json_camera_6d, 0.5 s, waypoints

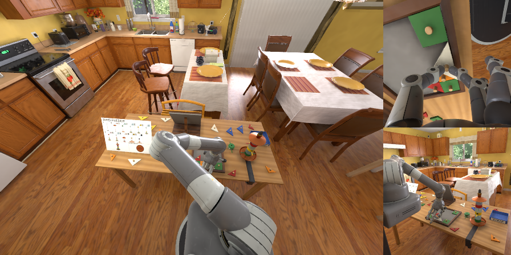R 129 292 1007, -13 66 74, -39 65 -65, 7, tips 0 -18 175, 30 95 176, 0 13 177, -30 97 176. Base. Camera 999, 0 -66 -75
{"arm": {"position": [0.129, 0.292, 1.007], "rotation": [0.910, 0.377, -0.171, -0.392, 0.653, -0.648], "gripper": 0.007, "thumb": [0.000, -0.018, 0.175], "index": [0.030, 0.095, 0.176], "middle": [0.000, 0.013, 0.177], "ring": [-0.030, 0.097, 0.176]}, "base": [0.000, 0.000, 0.000]}

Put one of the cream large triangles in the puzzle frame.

{"arm": {"position": [0.129, 0.296, 1.012], "rotation": [0.910, 0.377, -0.171, -0.392, 0.654, -0.647], "gripper": 0.000, "thumb": [0.000, -0.008, 0.171], "index": [0.030, 0.095, 0.177], "middle": [0.000, -0.001, 0.171], "ring": [-0.030, 0.097, 0.176]}, "base": [0.000, 0.000, 0.000]}
